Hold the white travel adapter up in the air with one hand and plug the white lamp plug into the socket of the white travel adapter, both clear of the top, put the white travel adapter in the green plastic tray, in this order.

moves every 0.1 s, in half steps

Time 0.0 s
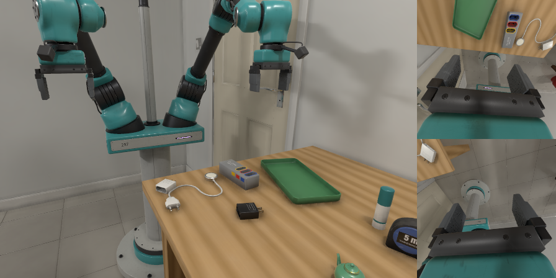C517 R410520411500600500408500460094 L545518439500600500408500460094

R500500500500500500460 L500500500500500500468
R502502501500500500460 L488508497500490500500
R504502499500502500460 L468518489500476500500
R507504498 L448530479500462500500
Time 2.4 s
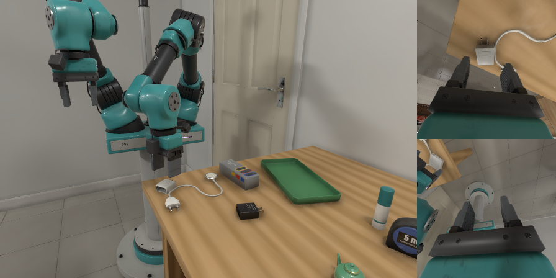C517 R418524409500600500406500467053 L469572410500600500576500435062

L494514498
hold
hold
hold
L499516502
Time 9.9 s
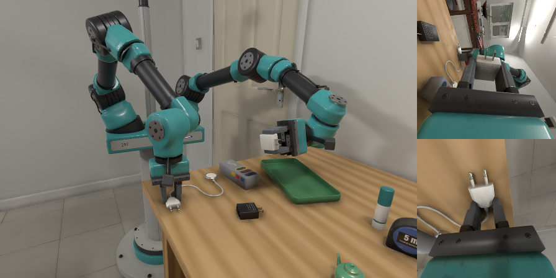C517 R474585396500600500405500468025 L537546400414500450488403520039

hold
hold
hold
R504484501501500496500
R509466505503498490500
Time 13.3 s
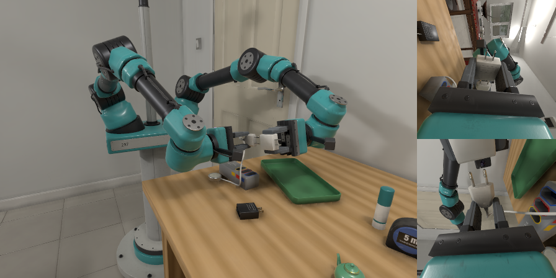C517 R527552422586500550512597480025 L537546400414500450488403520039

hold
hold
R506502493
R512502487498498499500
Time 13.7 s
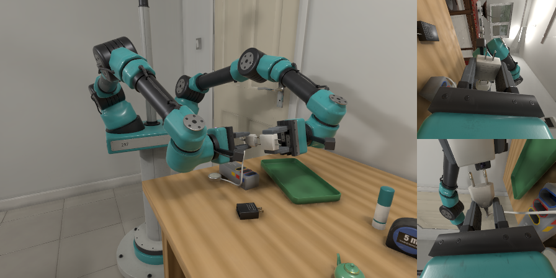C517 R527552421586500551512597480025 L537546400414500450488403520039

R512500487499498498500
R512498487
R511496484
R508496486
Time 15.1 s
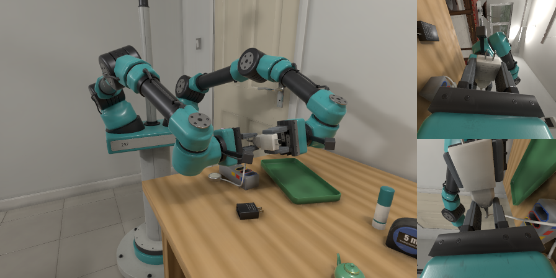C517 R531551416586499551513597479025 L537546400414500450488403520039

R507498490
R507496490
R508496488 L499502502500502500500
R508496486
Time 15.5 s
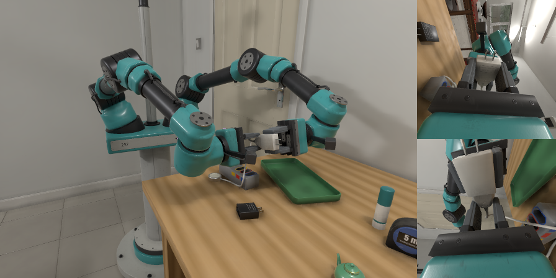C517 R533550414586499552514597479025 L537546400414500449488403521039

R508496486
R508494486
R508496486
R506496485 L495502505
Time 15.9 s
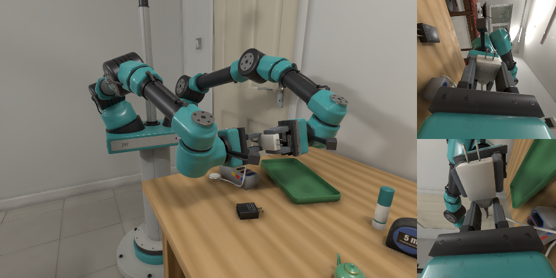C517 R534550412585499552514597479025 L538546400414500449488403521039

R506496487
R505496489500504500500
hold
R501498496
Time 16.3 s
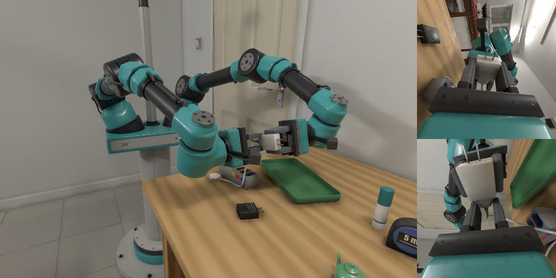C517 R534550412585499552514597479025 L538546400414500449488403521039

R498500501
R495500505
R494502507
hold
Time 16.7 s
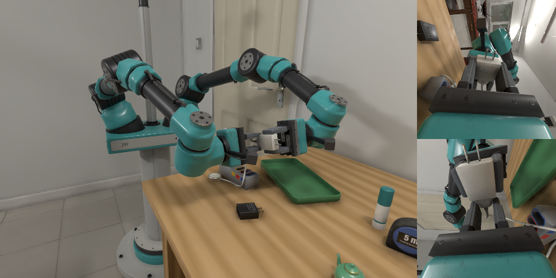C517 R533550413586499551513597479025 L537546400413500450488403521039

hold
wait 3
R499500502498498499527
hold
R499500502500500500500
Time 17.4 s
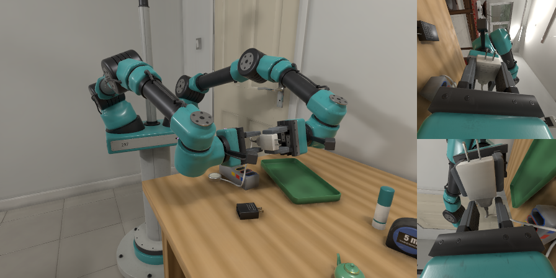C517 R533550413586499551514597478039 L537546400413500450488403521039

hold
hold
hold
R491500495
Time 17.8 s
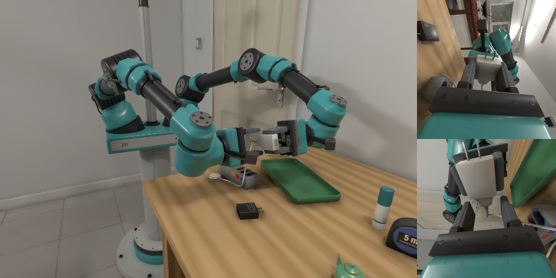C517 R533550413586499551514597479052 L537546400413500450488403521039

R479500486
R461500477
R450498471499500502500
R437492464496500507500 L504502501505498497500
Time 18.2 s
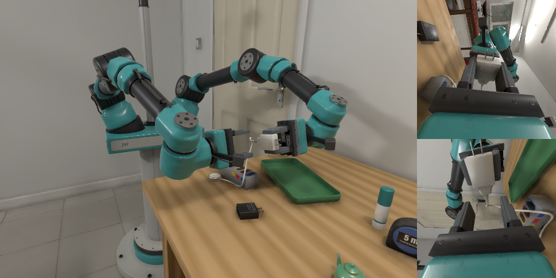C517 R524550408586500551513597478052 L537546400413500450488403520039

R435486465494502515500 L509506505513492489500
R431478466492504521500 L517510507524486482500
R430474468489504524500 L523514508533482478500
R428468468488504528500 L526516511538480475500
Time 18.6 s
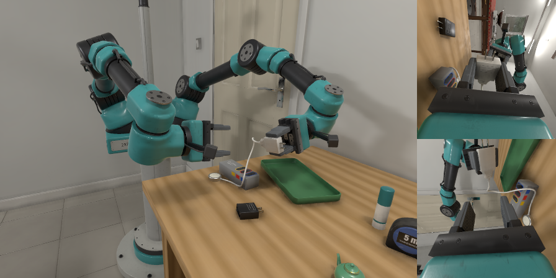C517 R509545400586517548497596472052 L541549402421522443474403499039

R428468469488504530500 L526516511539480473500
R437472474488502528500 L528518512539480473500
R454480479490502520500 L527518514539480473500
R472488488494502513500 L527516514539478473500
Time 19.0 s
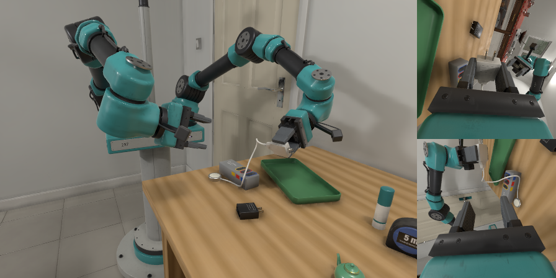C517 R496539395582535544480591465052 L547553405437552443459415468039

R487494494 L527514514539478473500
L527516516539480473500
L529516516539480473500
L527514516539480473500
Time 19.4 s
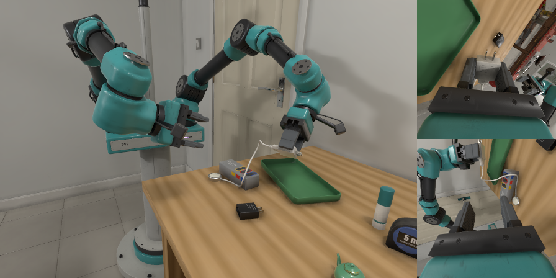C517 R496539395582537544478591464052 L553556408458578454452437439039

L529514516539480473500
L529512516537480473500
L528514518539478471500
L528518520539478473500
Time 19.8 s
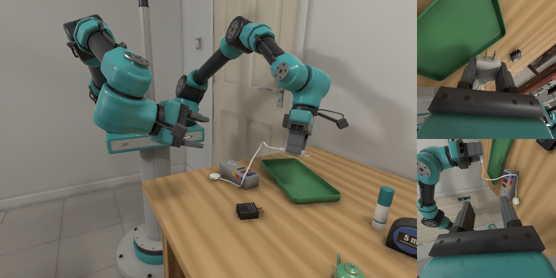C517 R496539395582537544478591464052 L560559412481594473453467418039

L531528521539480473500
L533542522536482477500
L533558522528486481500
L530560521521490485500
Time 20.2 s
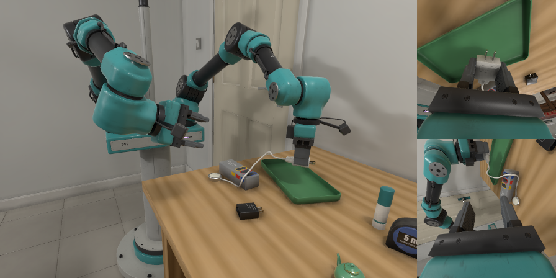C517 R496539395582537544478591464052 L567569417498600495461494408039

L521550514513492491500
L512530508507496496500
L507514504
L499502502501500498500
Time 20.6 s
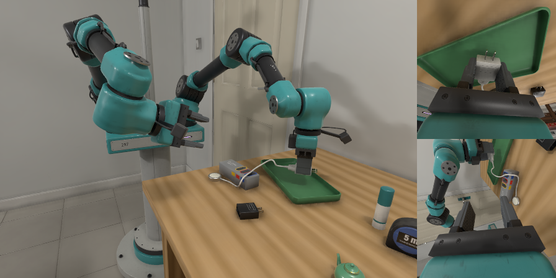C517 R496539395582537544478591464052 L569574418501600499463500407039

hold
hold
hold
L502516501501500502500
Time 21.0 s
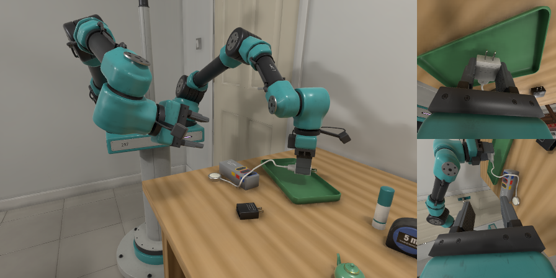C517 R496539395582537544478591464052 L569574418502600499463500407039

L502530501
L500536500
L499530498499500502500
L500524500
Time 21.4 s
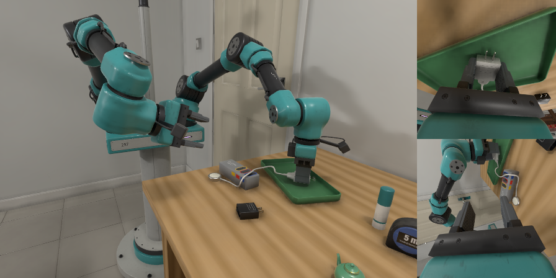C517 R496539395582537544478591464052 L569581418500600500463500407039

L500516500
L500506500
hold
hold
L500504500501500498515
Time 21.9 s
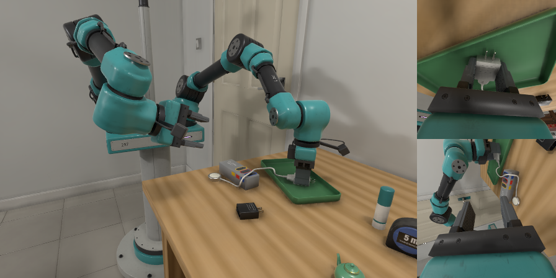C517 R496539395582537544478591464052 L569582418499600500463500407039

hold
hold
hold
hold
hold
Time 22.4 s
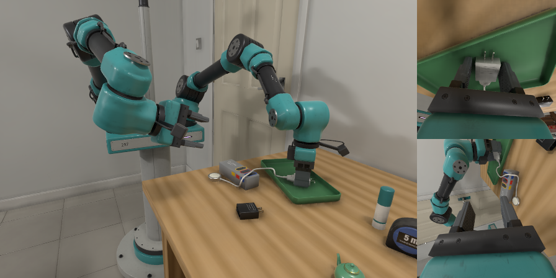C517 R496539395582537544478591464052 L569583418500600500463500407054

L500488500
L500466500
L500442500
L500424500
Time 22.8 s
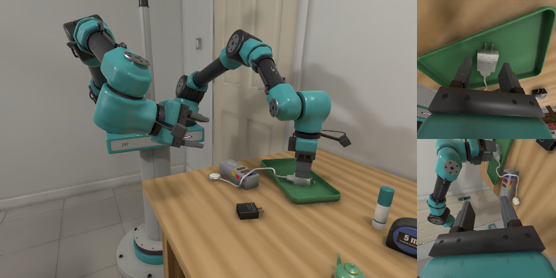C517 R496539395582537544478591464052 L569574419500600500463500407054

L500412500
L500410500
L500422500
L500440500
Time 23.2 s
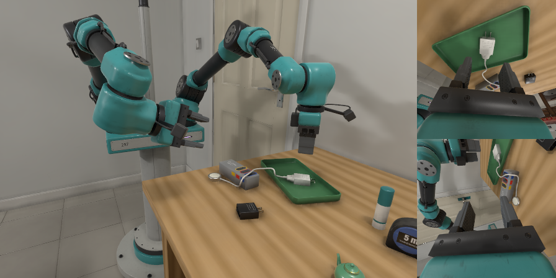C517 R496539395582537544478591464052 L569556418500600500463500407054

L500462500
L500484500
hold
hold
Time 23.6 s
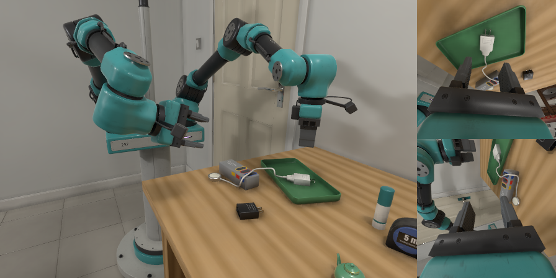C517 R496539395582537544478591464052 L569553418500600500463500407054

hold
hold
hold
hold
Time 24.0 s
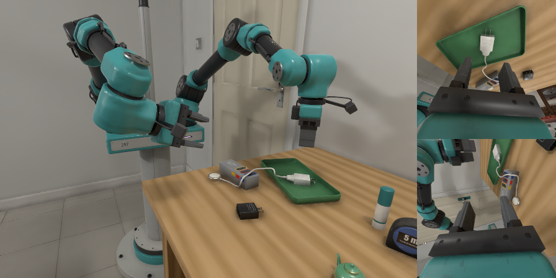C517 R496539395582537544478591464052 L569553418500600500463500407054

hold
hold
hold
hold
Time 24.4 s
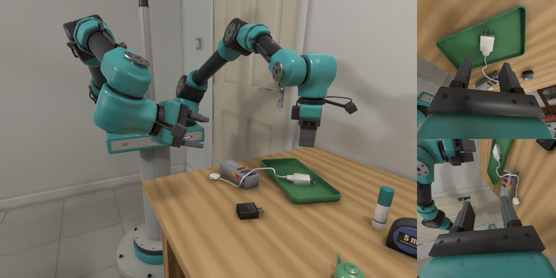C517 R496539395582537544478591464052 L569553418500600500463500407054

done
